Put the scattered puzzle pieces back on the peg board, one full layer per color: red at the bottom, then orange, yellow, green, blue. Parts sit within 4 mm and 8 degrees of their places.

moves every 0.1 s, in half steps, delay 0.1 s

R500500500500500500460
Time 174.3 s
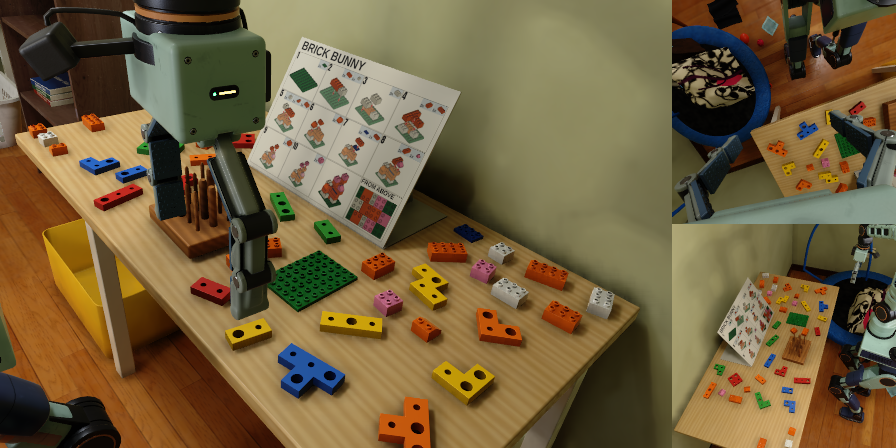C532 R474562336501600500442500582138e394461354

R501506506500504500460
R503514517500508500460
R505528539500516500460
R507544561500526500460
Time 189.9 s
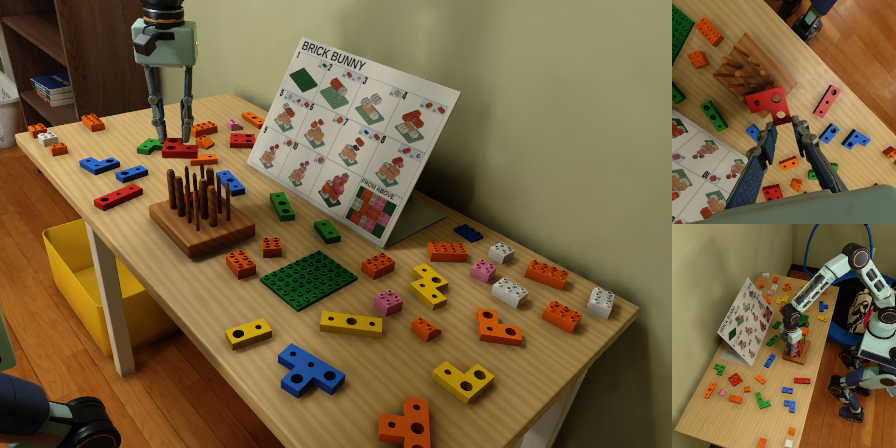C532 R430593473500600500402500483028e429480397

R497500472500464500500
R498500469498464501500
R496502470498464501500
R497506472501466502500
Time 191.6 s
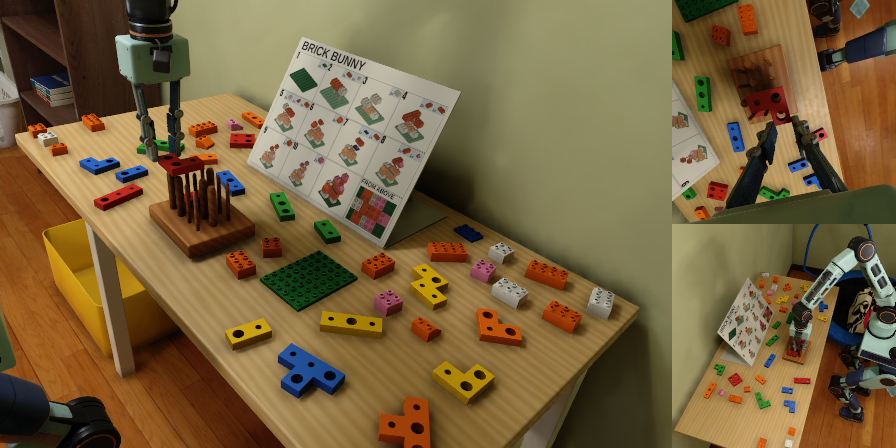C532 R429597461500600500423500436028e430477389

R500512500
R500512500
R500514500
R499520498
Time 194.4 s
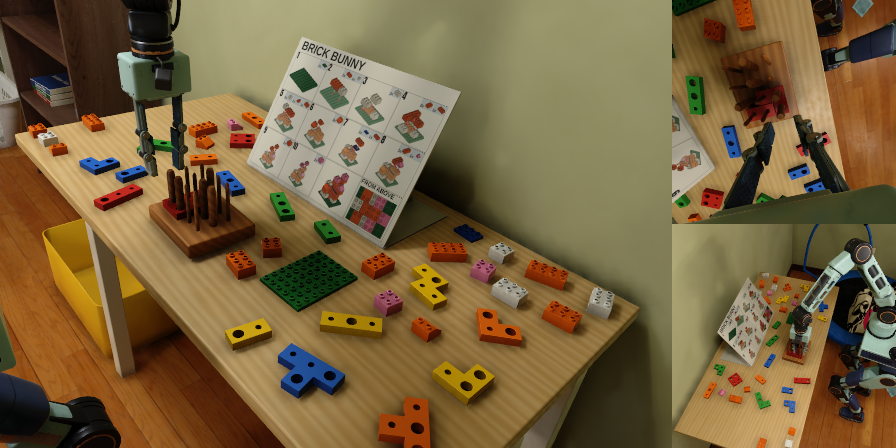C532 R429601461500600500424500436037e432479392

R464476517498490501500
R440494529498484501540
R420504539500480500540e492516537
R409518543500478500540
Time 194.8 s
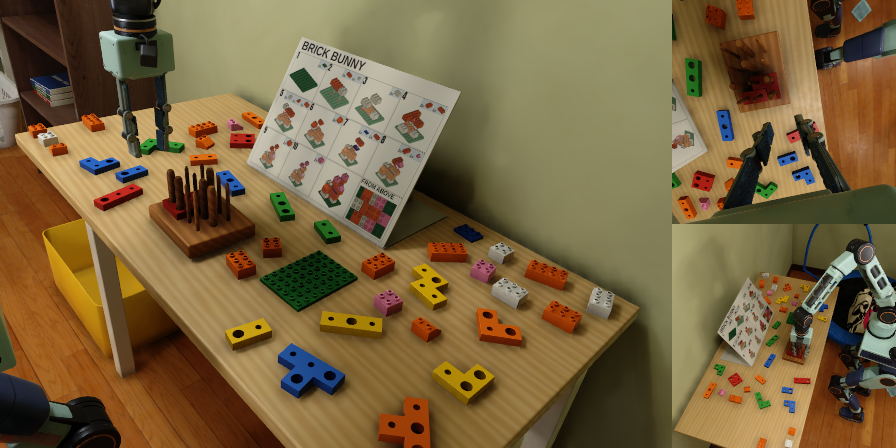C532 R419596465500600499430500429045e428477392

R413538541501480502540
R424556536501482502539
R442570528501486502500
R460568519503490501500
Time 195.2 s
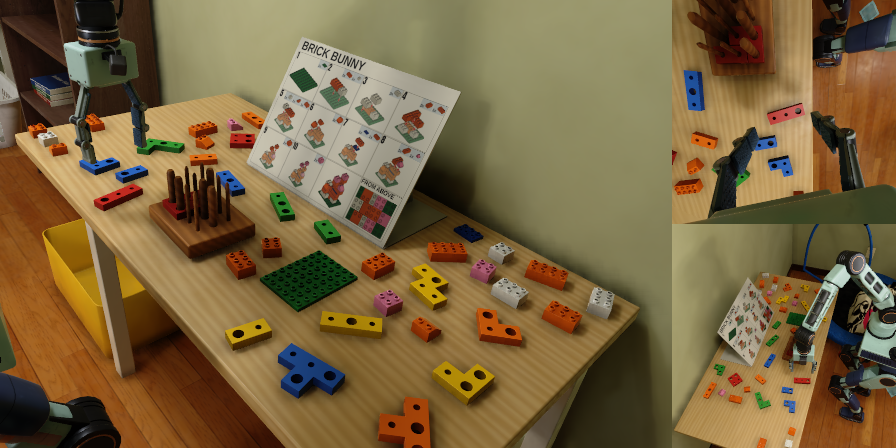C532 R402605474500600499441499420099e426484405

R482548509
R492528502
R500514500
R502504499500500500500
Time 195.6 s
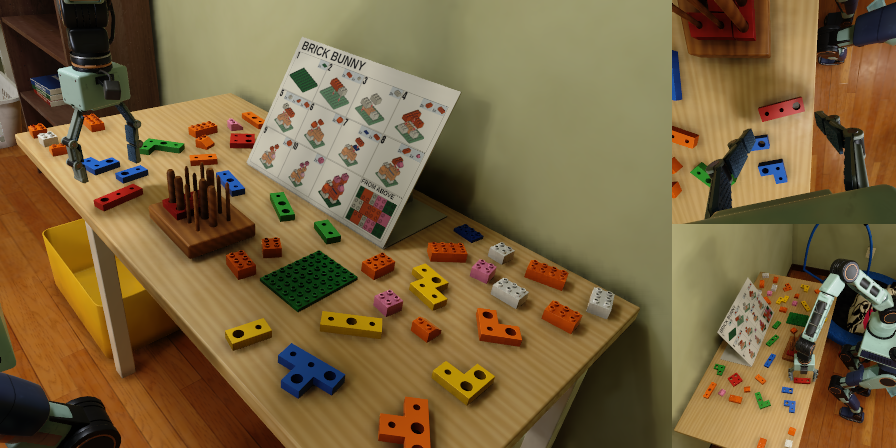C532 R397615476500600500443500418103e425490413

hold
R500500500
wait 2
R498504501
R497510502
R497524502
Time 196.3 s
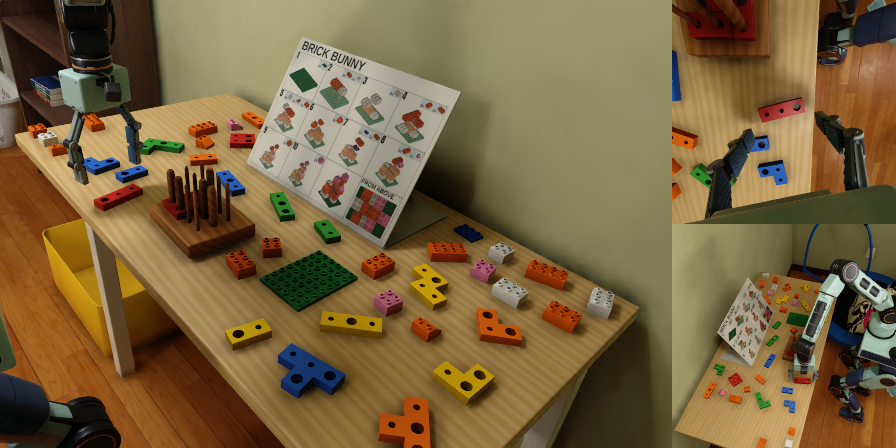C532 R398615476500600500443500418103e425490413

R498536501
R500542500
R500540500500500500494
R500528500
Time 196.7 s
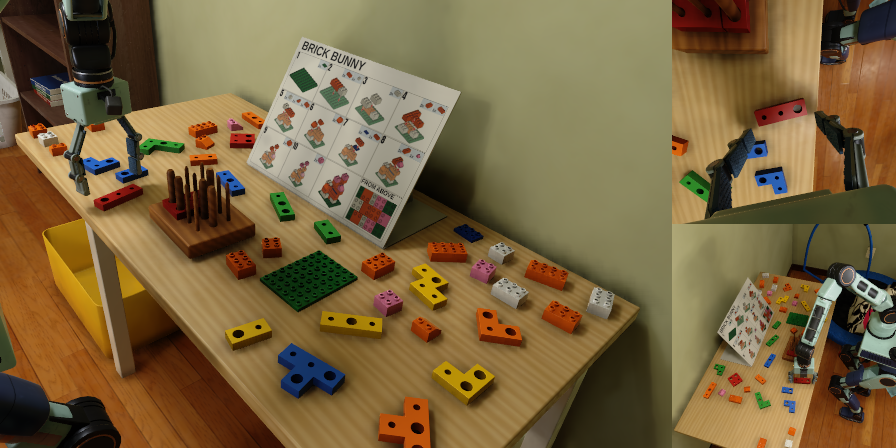C532 R397622476500600500443500418103e425494417

R500514500
hold
hold
hold
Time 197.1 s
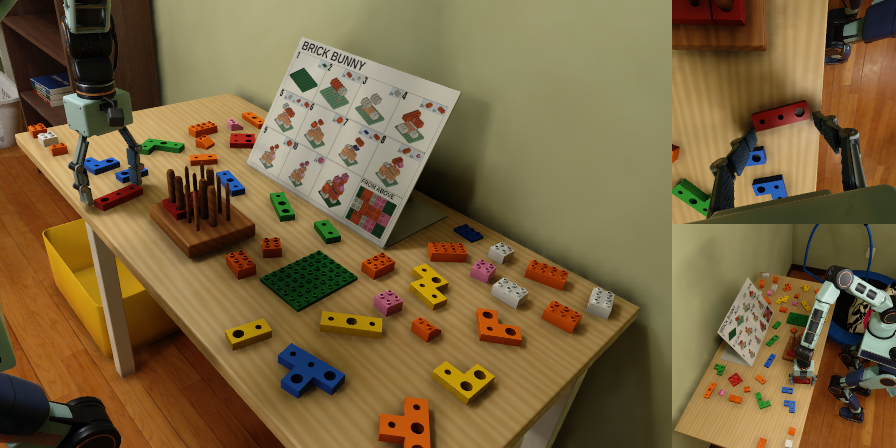C532 R397626476500600500443500418097e424496419

R500500500500500500483
hold
hold
hold
hold
